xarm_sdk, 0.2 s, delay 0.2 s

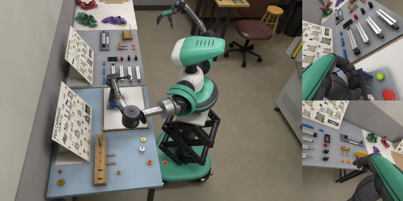R 404 -459 329, 0 1 -100, 100 0 0, 96, tips 15 -12 123, 21 106 124, 4 106 125, -13 107 122, -28 104 102. L 538 119 97, -1 0 -100, -61 79 0, 29, tips 15 -25 124, 23 -69 125, 6 -69 125, -10 -41 64, -22 -39 58. Base. Camera -90 1158 1286, 22 -64 -73, -92 -38 6
right.set_servo_cartesian([403.8, -458.7, 329.0, -179.7, -0.4, 90.0])
right.set_gripper_position(850)
right.move_thumb(15.0, -12.0, 123.1)
right.move_index(21.1, 105.7, 124.2)
right.move_middle(3.9, 106.3, 125.3)
right.move_ring(-12.5, 106.7, 121.6)
right.move_little(-28.1, 104.4, 102.2)
left.set_servo_cartesian([537.7, 119.3, 97.4, 179.7, -0.2, -142.5])
left.set_gripper_position(258)
left.move_thumb(15.5, -24.6, 124.2)
left.move_index(23.4, -68.5, 125.2)
left.move_middle(6.4, -69.1, 125.3)
left.move_ring(-9.7, -40.5, 63.7)
left.move_little(-21.7, -38.9, 58.2)
base.move(0.0, 0.0, 0.0)

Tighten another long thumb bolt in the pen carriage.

right.set_servo_cartesian([403.8, -459.1, 328.8, -179.7, -0.4, 90.0])
left.set_servo_cartesian([537.3, 118.0, 97.8, 179.9, -0.3, -97.7])
left.set_gripper_position(257)
left.move_thumb(15.3, -25.0, 124.3)
left.move_index(23.4, -68.4, 125.2)
left.move_middle(6.4, -68.4, 125.2)
left.move_ring(-9.7, -40.5, 65.1)
left.move_little(-20.8, -38.6, 59.7)
base.move(0.0, 0.1, 0.0)
